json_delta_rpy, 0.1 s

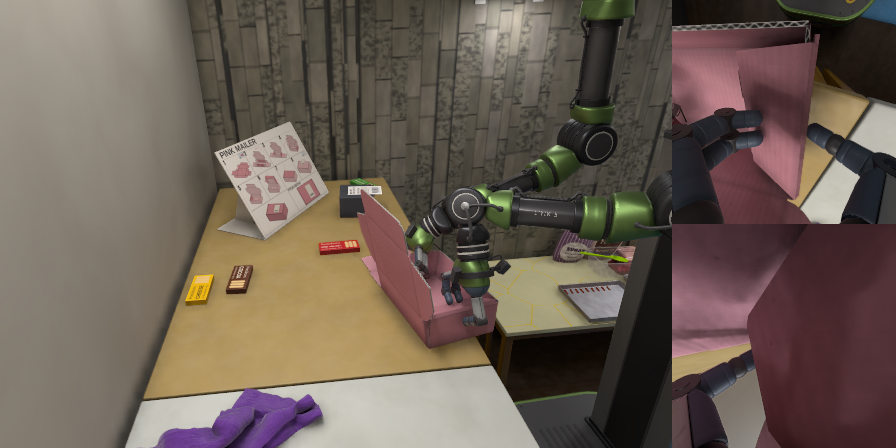R 552 -176 25, 64 47 -61, -45 87 19, 34, tips 0 -26 129, 12 25 130, -12 25 130. L 468 30 54, 6 -21 -98, -10 97 -21, 41, tips 0 31 129, 12 -28 127, -12 -27 127. Base. Camera 809 766 643, -11 -90 -43, -99 14 -4

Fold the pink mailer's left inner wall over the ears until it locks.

{"right": {"position": {"x": 2.3, "y": 0.5, "z": -0.6}, "rotation": {"roll": 0.2, "pitch": -0.3, "yaw": 0.0}}, "left": {"grip": 0.32}}
